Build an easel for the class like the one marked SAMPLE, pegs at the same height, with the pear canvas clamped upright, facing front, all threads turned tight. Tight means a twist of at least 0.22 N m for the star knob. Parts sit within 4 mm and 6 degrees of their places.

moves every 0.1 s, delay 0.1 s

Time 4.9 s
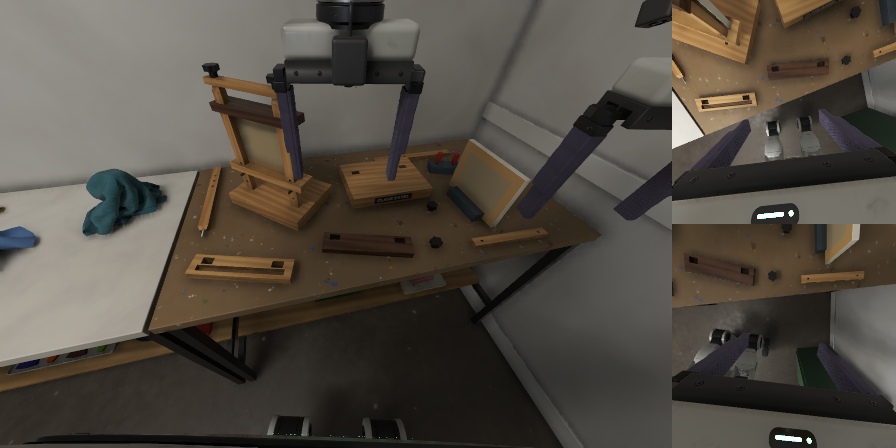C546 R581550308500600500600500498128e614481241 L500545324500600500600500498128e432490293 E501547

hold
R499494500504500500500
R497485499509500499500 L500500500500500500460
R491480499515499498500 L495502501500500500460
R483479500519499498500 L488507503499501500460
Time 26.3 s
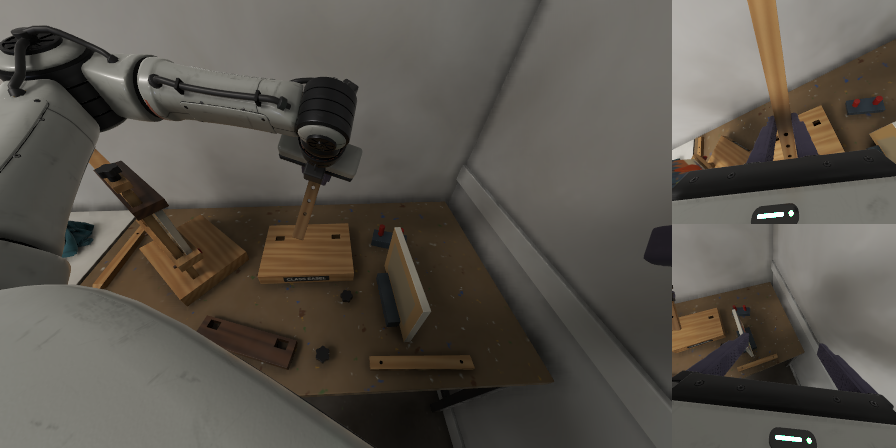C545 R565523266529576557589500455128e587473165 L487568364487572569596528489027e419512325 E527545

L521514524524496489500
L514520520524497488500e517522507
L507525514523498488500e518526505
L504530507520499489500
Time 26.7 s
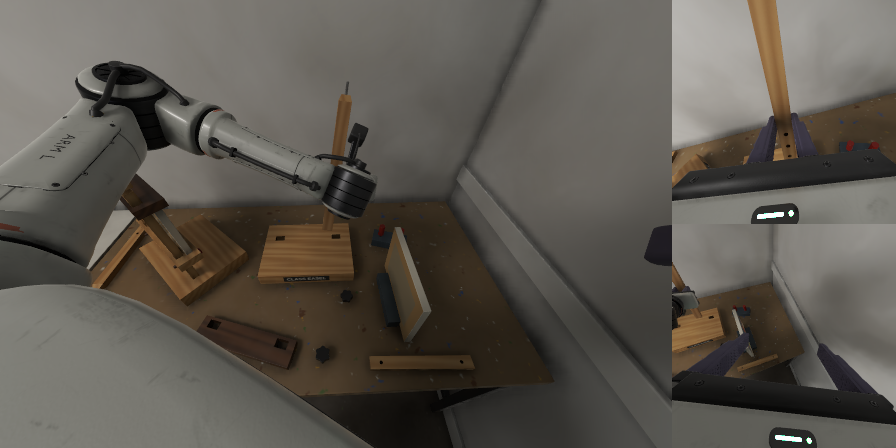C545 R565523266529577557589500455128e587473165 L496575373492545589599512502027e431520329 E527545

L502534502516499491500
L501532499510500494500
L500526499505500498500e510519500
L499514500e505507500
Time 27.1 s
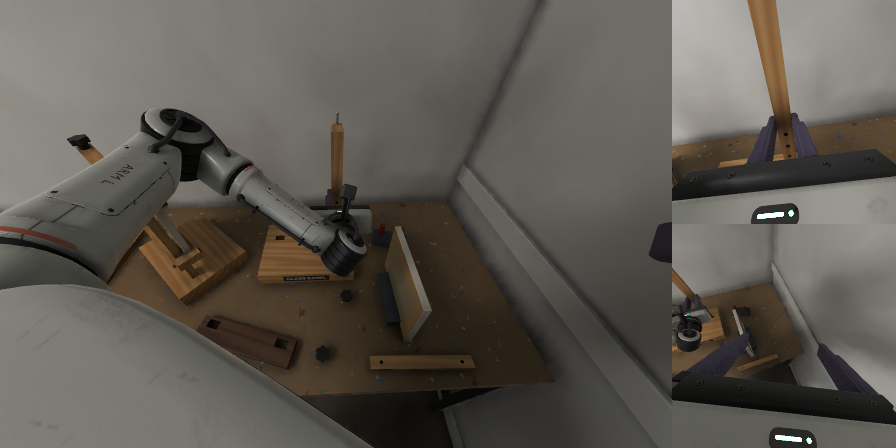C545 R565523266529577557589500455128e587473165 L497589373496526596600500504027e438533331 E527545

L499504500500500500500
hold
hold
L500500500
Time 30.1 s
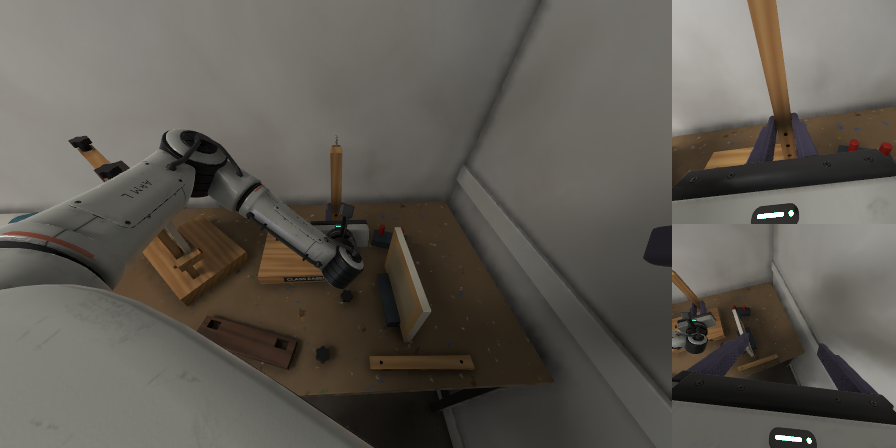C545 R565523266529576557589500455128e587473165 L497600374495528596600500505027e440541330 E527545

L500504500
L500504500
L500504500
L500505501
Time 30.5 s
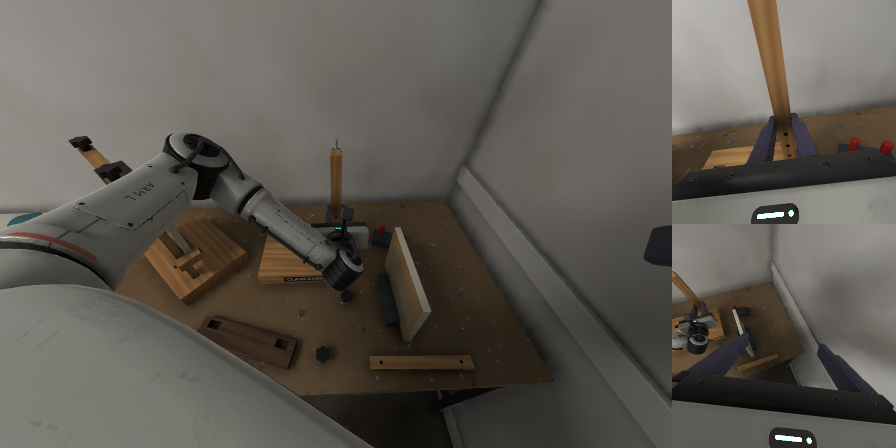C545 R565523266529576557589500455128e587473165 L497601374495528596600500505027e440542330 E527545

L500505501
hold
hold
L500501501
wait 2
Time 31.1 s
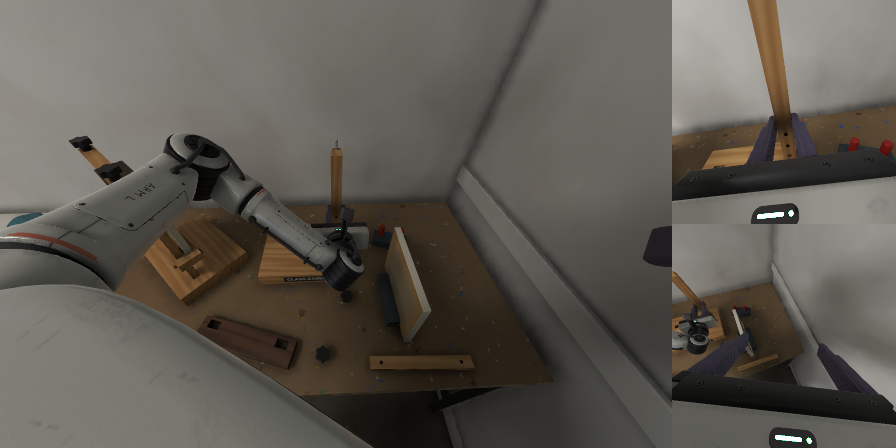C545 R565523266529576557589500455128e587473165 L497601374495528596600500505027e440542330 E527545

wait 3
E505500
E523500
E548500
E567500
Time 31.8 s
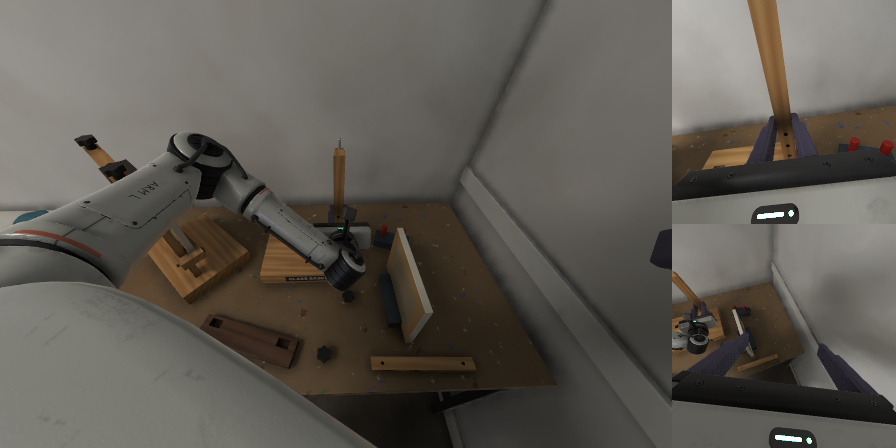C545 R566523265531576557588500452128e585473163 L501601374498528596600500502027e443542332 E528545

E566500
E545500
hold
hold
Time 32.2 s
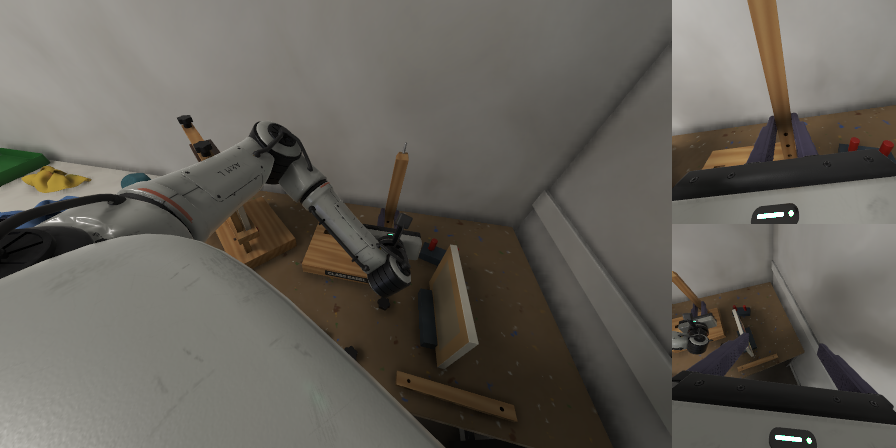C545 R573523246544576547573500431128e565473142 L537601368523528593597500476027e471542342 E543545

hold
hold
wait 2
L500501500499500500523
L500500498
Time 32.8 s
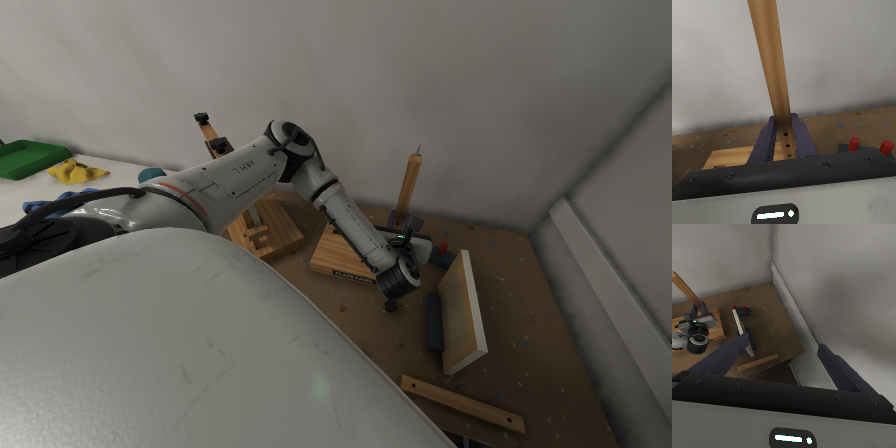C545 R573523243546576545571500429128e562473140 L541601367526528593596500473027e474542343 E545545

L497497488
L493493475
L491490469
L491490472498501500500e505499498
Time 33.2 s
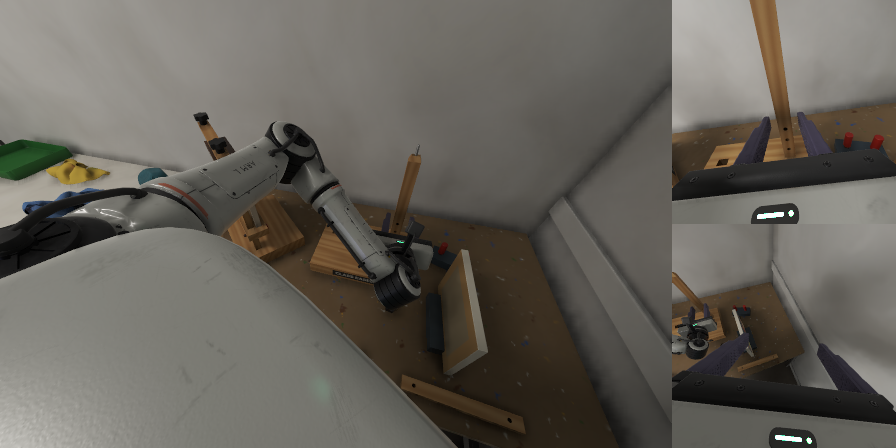C545 R573523243546576545571500429128e562473140 L539600360526529592596500473050e474543343 E545545

L491488483495502498500e492491504
L490484496492503496506e476484509
L485477511488503495500e455474512
L479470521486503496500
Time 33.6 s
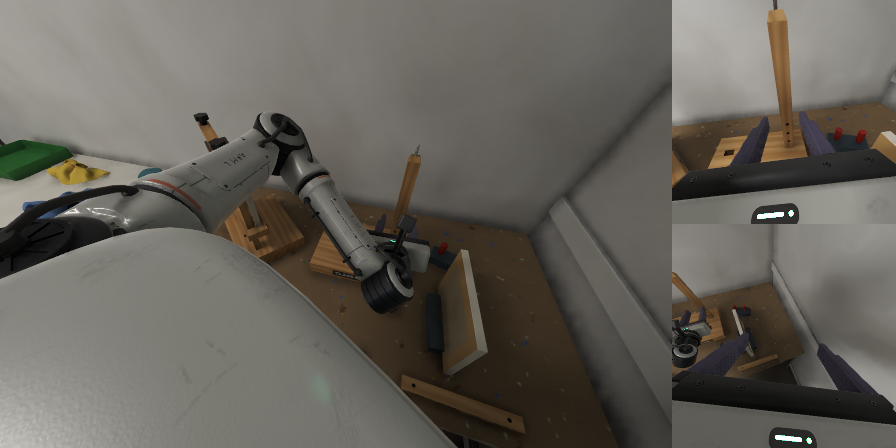C545 R573523243546577545571500429128e562473140 L535593354530536588595494470056e470539344 E545545

L474465529485502496500
L470463533485502496500
L468462535486501496500
L466462536486500496500
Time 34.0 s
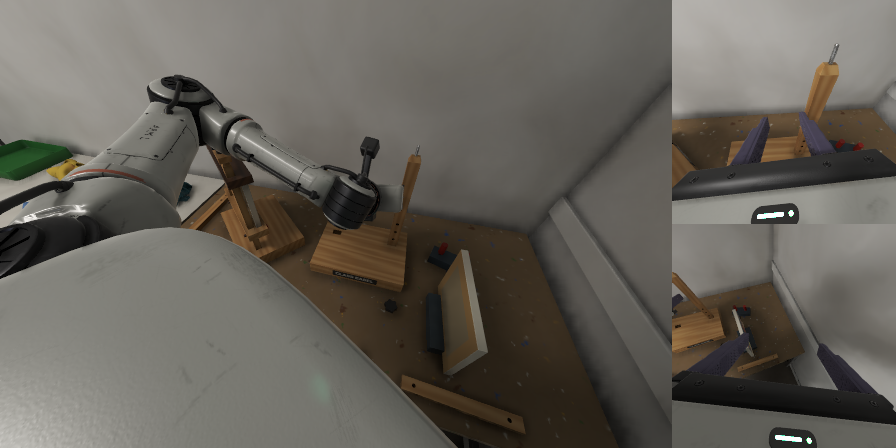C545 R573524243546577546571500429128e562473140 L523578367536553577593481470056e437527346 E545545

L464464536486498496500
L463466536487497497500
L461467536487497498500
L459468535487496498500
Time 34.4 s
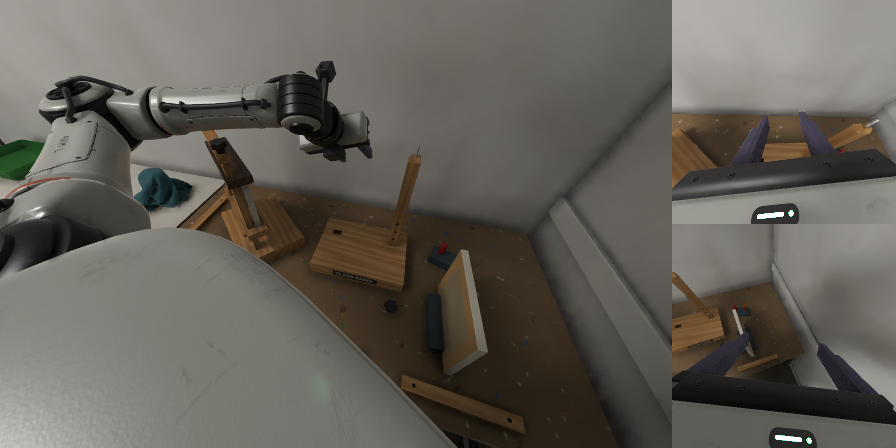C545 R573523243546576546571500429128e562473140 L508562383537565566593470477056e410526335 E545545

L457470534487494498500
L456472534488493498500
L454473533488492498500
L452475532488491498500
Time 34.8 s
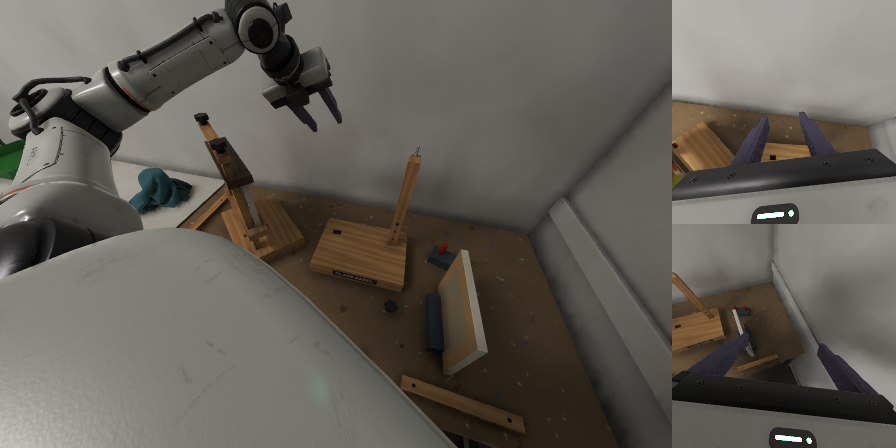C545 R573523243546576546571500429128e562473140 L488549398535576555593463492056e403527331 E545545

L450477532489489498500
L448480531489487498500e508489504
L446483530489485497500e509486505
L443486529490482496500e508486503
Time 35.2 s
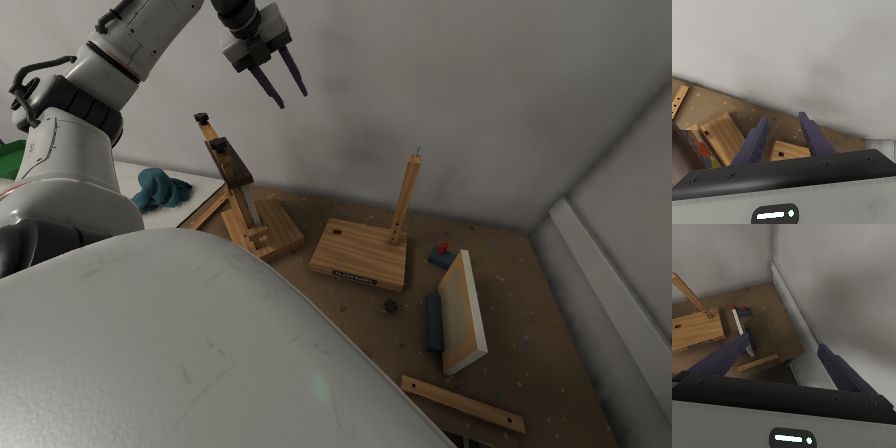C545 R573523243546576546571500429128e562473140 L466539411531584546590460514056e405524332 E545545

L441492527491480496500e508489503
L439495525492478495500
L438502522492476494500
L438509519493473493500
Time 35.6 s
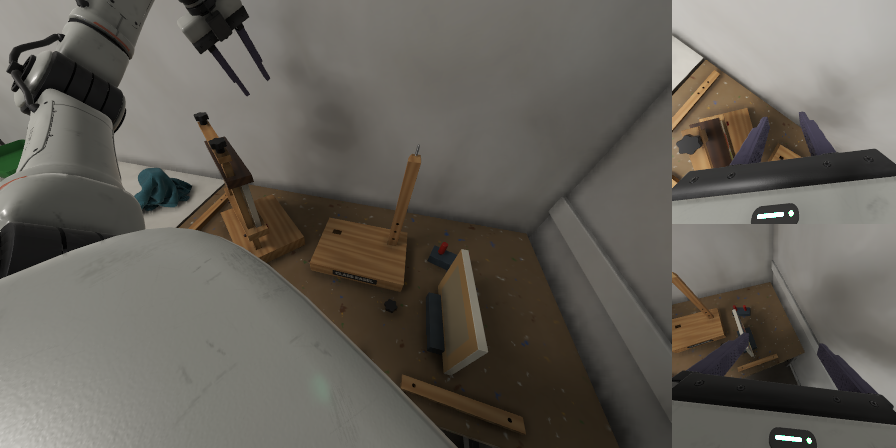C545 R573523243546576546571500429128e562473140 L441535422526587541578456545056e409518334 E545545

L440516516494471491500
L442522512495470490500
L445529508496470489500
L450534504497470488500
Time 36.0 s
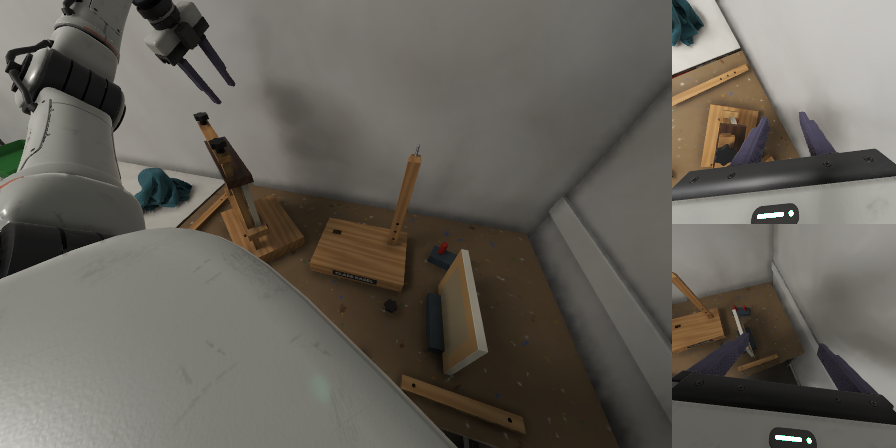C545 R573523243546576545571500429128e562473140 L415543428522588542545452576056e409518334 E545545

L455540500498471486500
L460543498498471485500
L464547495498472485500
L468550492498472484500e475530473
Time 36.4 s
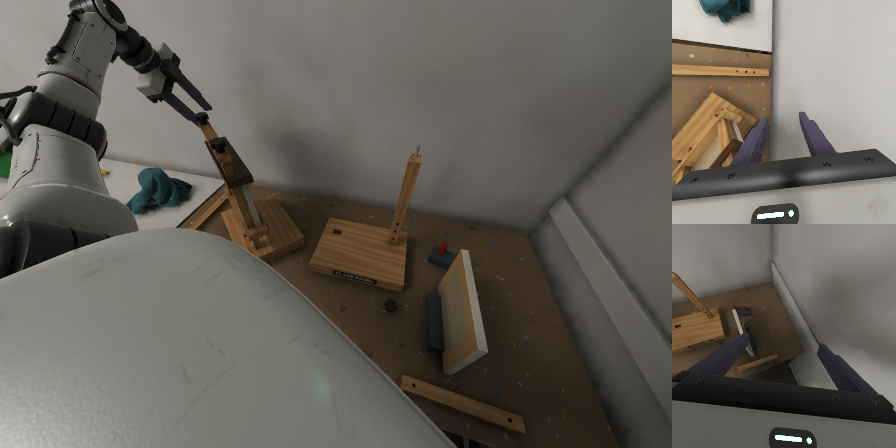C545 R573523243546576545571500429128e562473140 L397561428521585548497451587056e399528328 E545545

L471554490499473483500e476532471
L476556489499474483500e480531470
L479558488499474483500e484531471
L482559487499474482500
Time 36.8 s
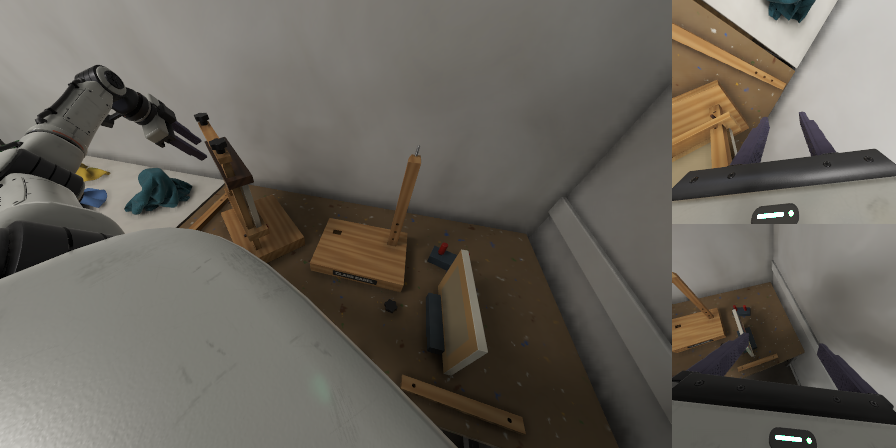C545 R573523243546576545571500429128e562473140 L385585423521581555451460577056e389541315 E545545

L486560487500475481500
L489560488500476481500
L493558489500476481500
L495553491499477482500
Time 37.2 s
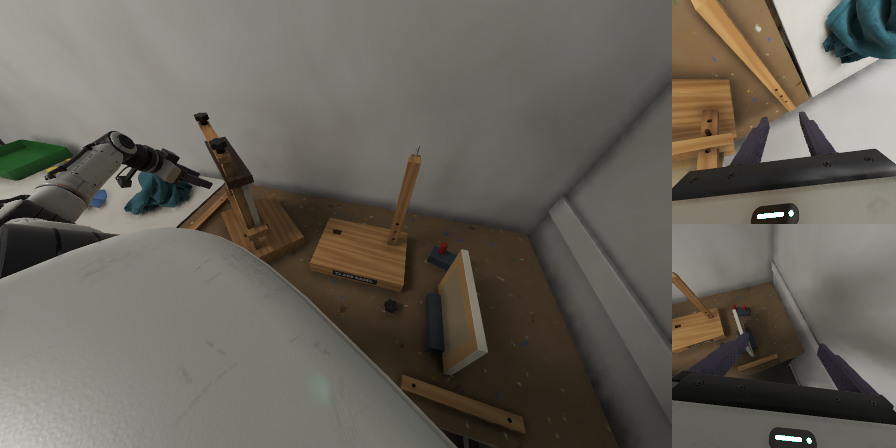C545 R573523243546577545571500429128e562473140 L379612418520575563417479552056e385555304 E545545

L498540495499481484500
L500526499500486487500
L501512501500492493500
hold
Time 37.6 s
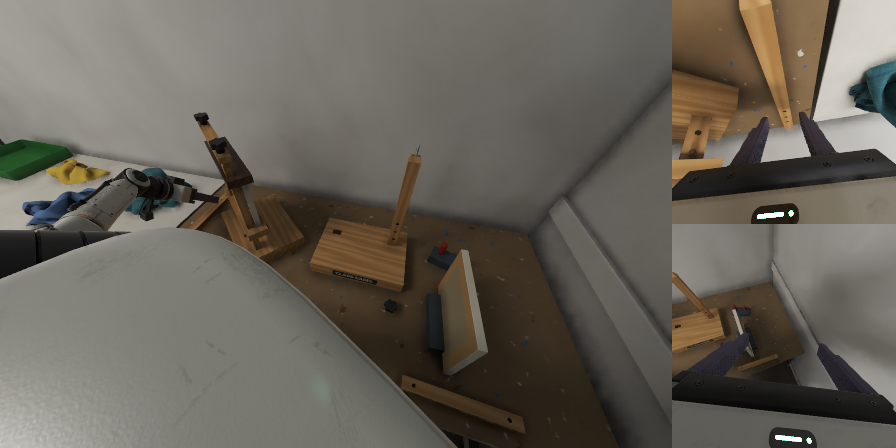C545 R573523243546576545571500429128e562473140 L378627416520571567404500528056e388565300 E545545

L500499500
hold
hold
hold
L500507504
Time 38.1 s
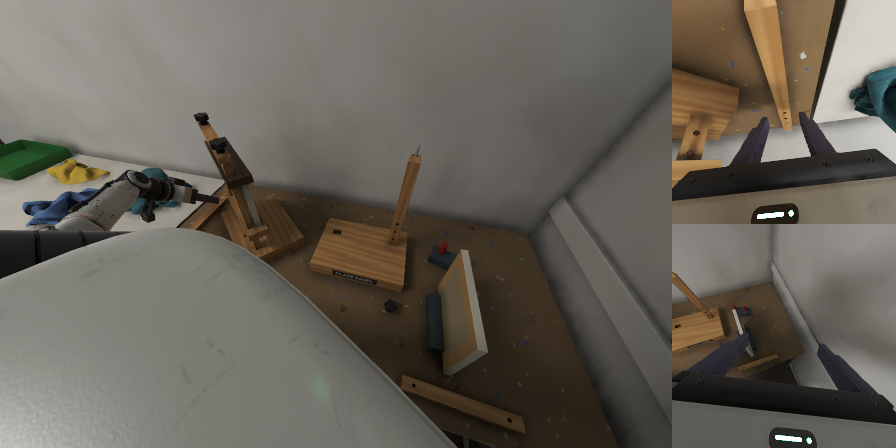C545 R573523243546576545571500429128e562473140 L378627416519571567404500527056e388565300 E545545

L501515507
L502519509501499500500
L502519509
L502519509
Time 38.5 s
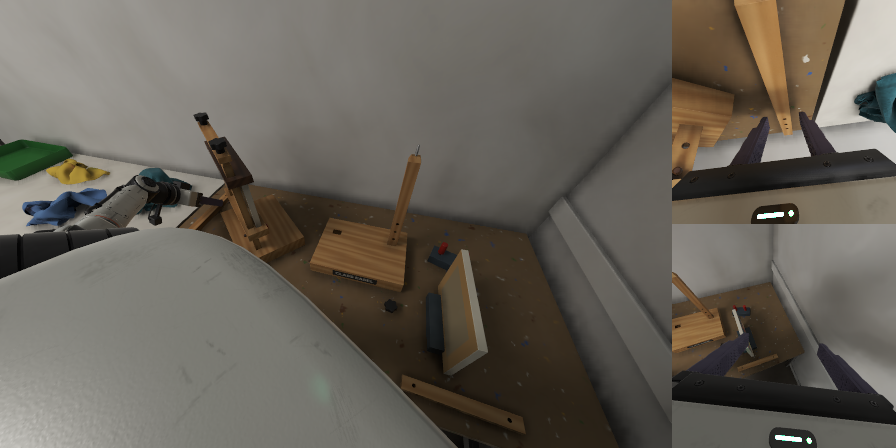C545 R573523243546576545571500429128e562473140 L379634419519571568404500527056e391567304 E545545

L502517508
L501511505
hold
hold
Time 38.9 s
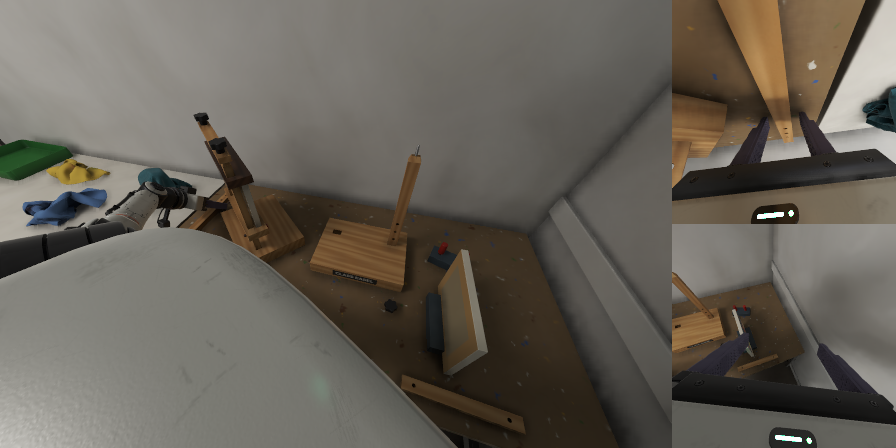C545 R573523243546576546571500429128e562473140 L379639422519571568404500527056e397570311 E545545

L500500500500500500460
L500500500500500500460
L500500500500500500460
L500500500500500500460
L500500500500500500473
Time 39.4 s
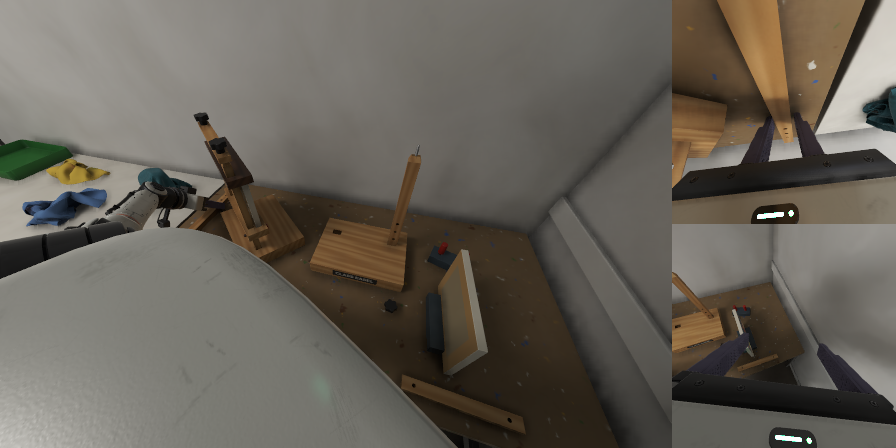C545 R573523243546576545571500429128e562473140 L379639422519571568404500527027e397570311 E545545

hold
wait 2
L500485500
L499468500500500501500
L499453500502504505500
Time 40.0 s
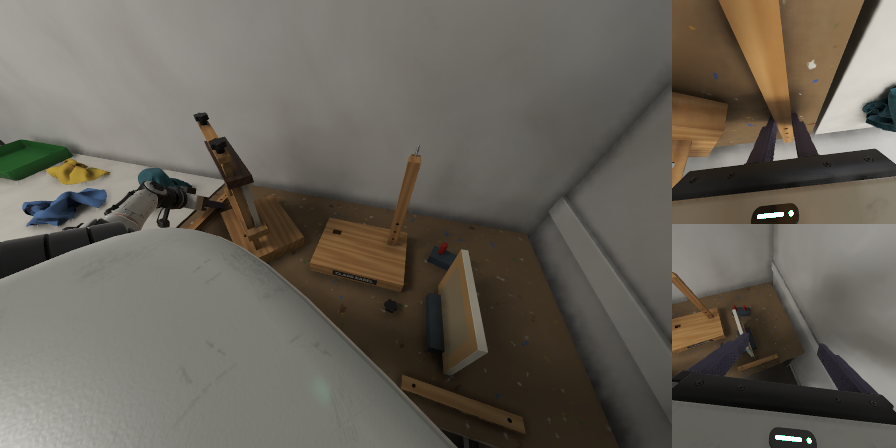C545 R573523243546577545571500429128e562473140 L379637422519571568404500527027e396569309 E545545

L498445498503509508500
L497439497503512510500
L496436497503513512500
L497435497504513513500e489481494
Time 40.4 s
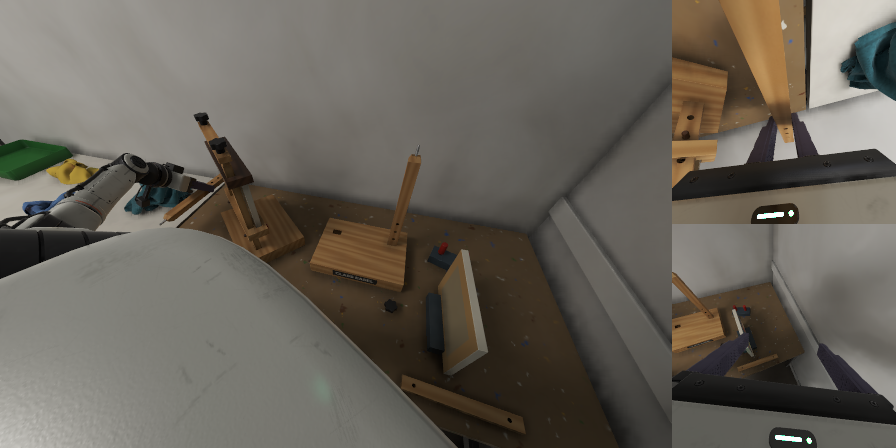C545 R573523243546577545571500429128e562473140 L378614421519571568408489537027e386560303 E545545

L498435497504513513500
L500435497504514513500
L503435497504515514500
L507435497505516515500
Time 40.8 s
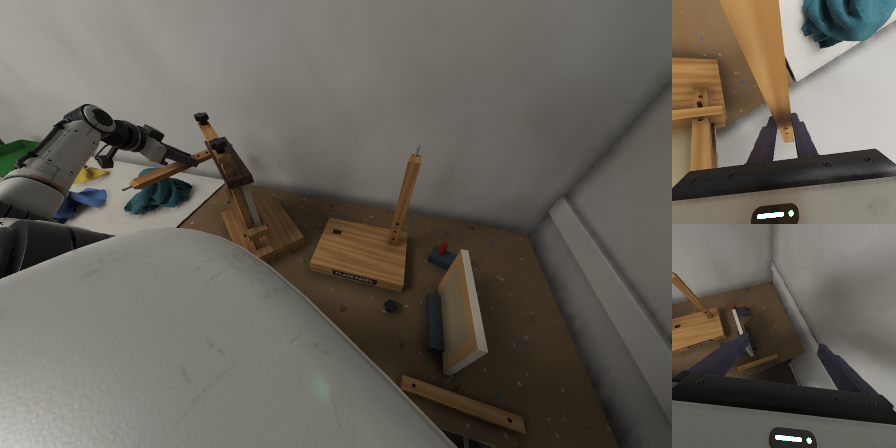C545 R573523243546576545571500429128e562473140 L378586420518571568421469553027e382550301 E545545

L510436497505517517500e502485510
L515438496506518518500
L521439496506519519500
L528444495506521520500
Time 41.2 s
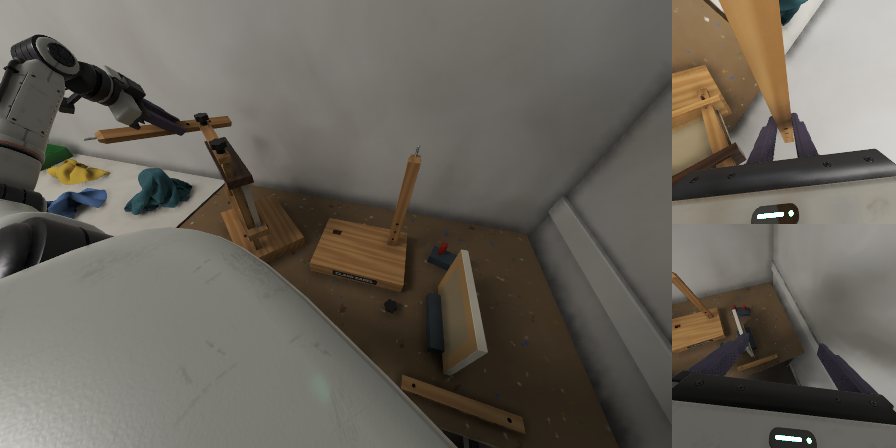C545 R573524243546576545571500429128e562473140 L382558418518570569448448567027e383543305 E545545

L535449495506522521500
L541457494506522522500
L546466492506522522500
L551475491506523521500
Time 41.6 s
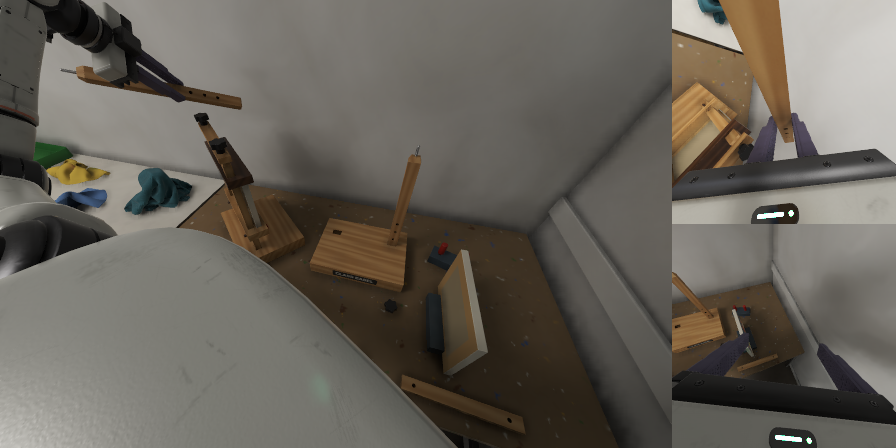C545 R573524243546576545571500429128e562473140 L397536415518570569491432572027e385537311 E545545

L554484489506523521500
L558494487506523521500e506497508
L561502486506522521500e505499507
L561510484505521520500
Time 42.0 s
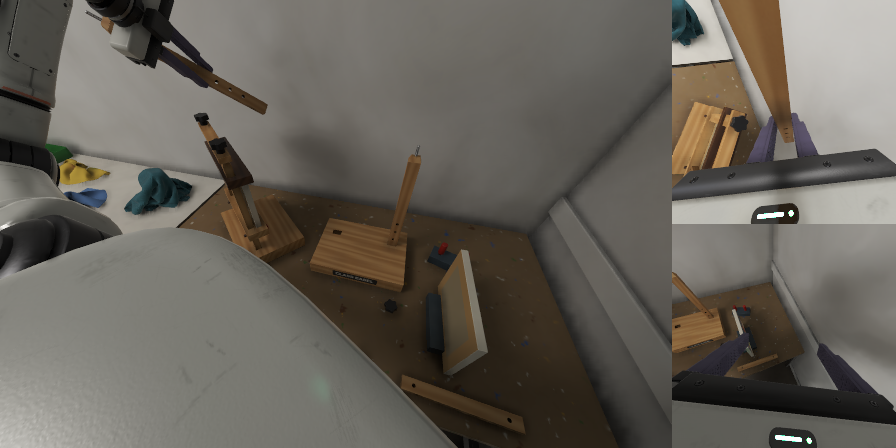C545 R573524243546576545571500429128e562473140 L420528411518570569538430561027e388534315 E545545

L560517482504520519500
L558522482504519517500
L555527481504518517500
L553531480504518516500
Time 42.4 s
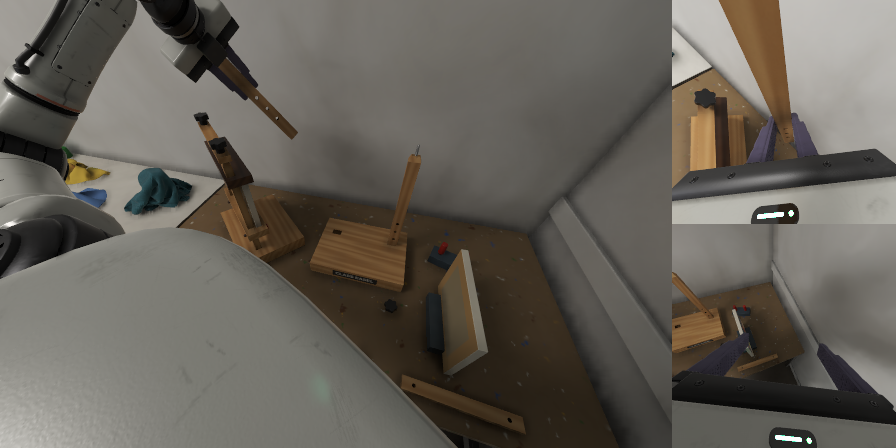C545 R573523243546576545571500429128e562473140 L447535403518570569572443539027e389533317 E545545

L551534479503517515500
L549537479503516514500
L546539478503515514500
L544541477503515513500
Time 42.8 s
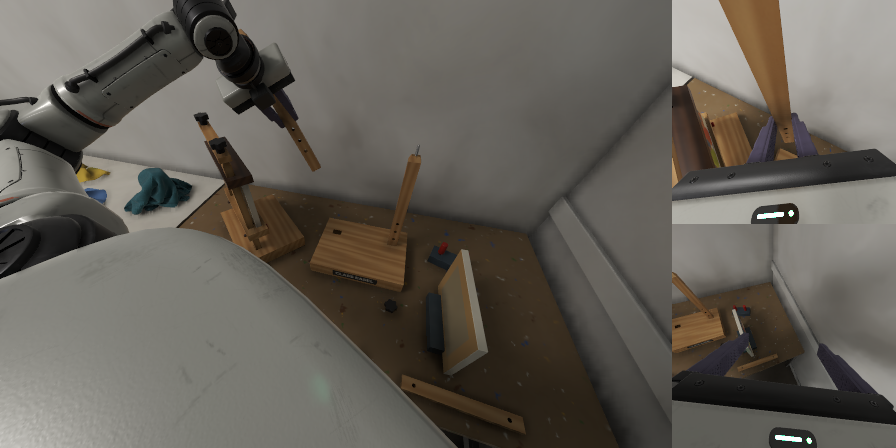C545 R573523243546576545571500429128e562473140 L469550394518571568591462515027e393531321 E545545

L542543477503514513500
L539546477504514513500
L535547478504515513500
Re501500500 L528546480503514513500e523503517
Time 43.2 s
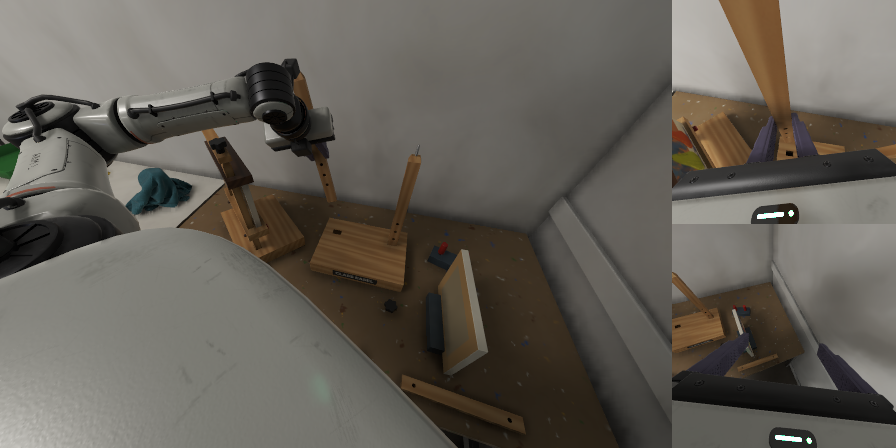C545 R573523243546576545571500429128e562473140 L488569384518571569598481493027e401531330 E545545

L521542484502513512500
L512535491502509508500
L504529496500505504500
L500516499500502502500
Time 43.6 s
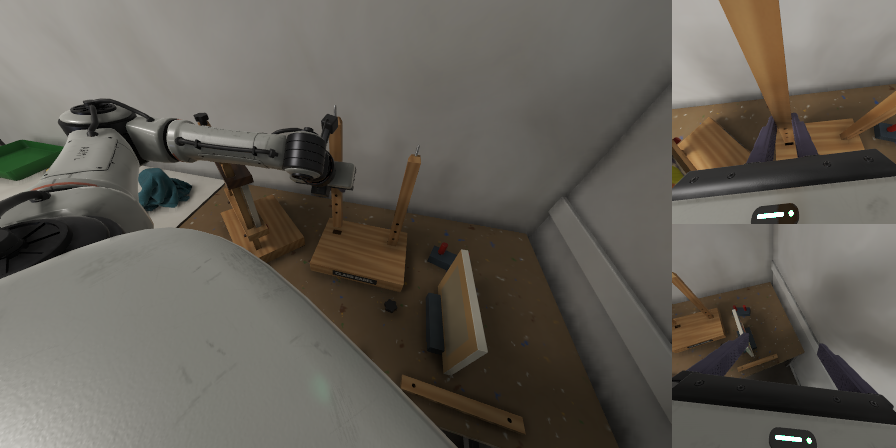C545 R573523243546576545571500429128e562473140 L497588378519571568597499475027e410533336 E545545

hold
hold
hold
L500499500
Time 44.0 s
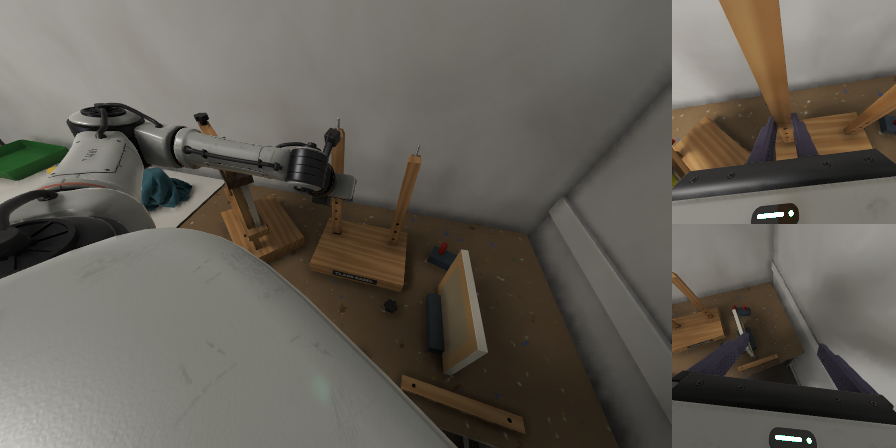C545 R573523243546576545571500429128e562473140 L498592377519571568596501473027e411534336 E545545

hold
L500501500500500499500
L500503500
L500505500501499499500
L500505500
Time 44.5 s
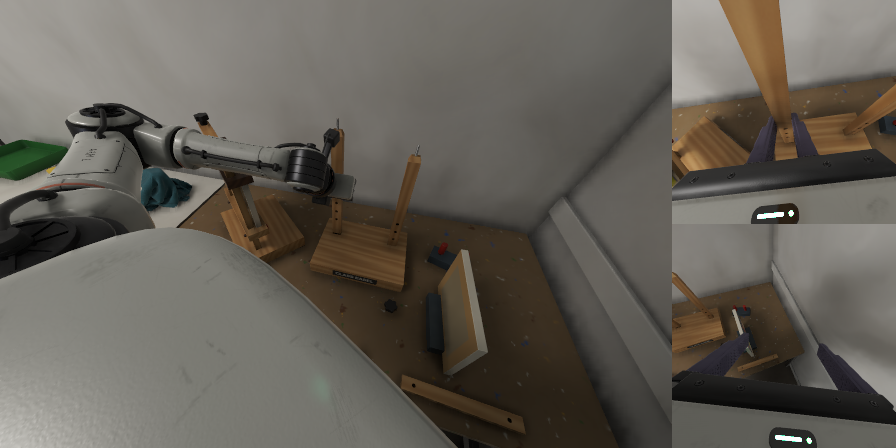C545 R573523243546576545571500429128e562473140 L498593377519571568596500473027e410534336 E545545

L500506500500500500500
L500506500
L500508500
L501507501
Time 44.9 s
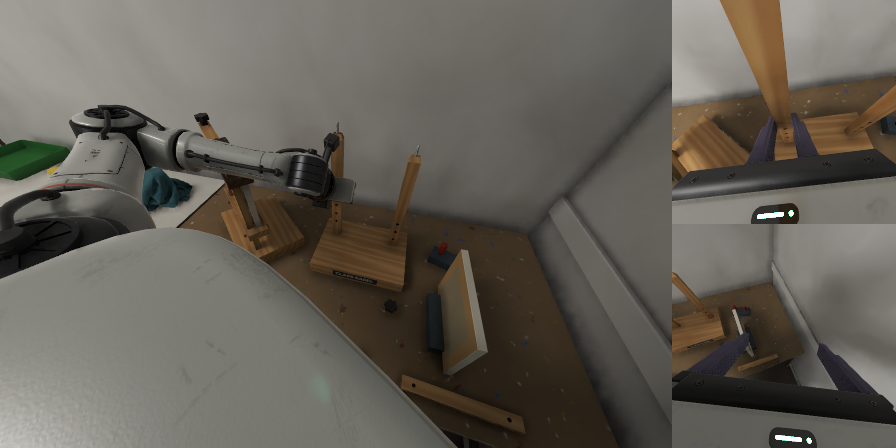C545 R573523243546576545571500429128e562473140 L498595378519570568596500474027e411535336 E545545

L501505500
L501504500
L500505500
L500505500
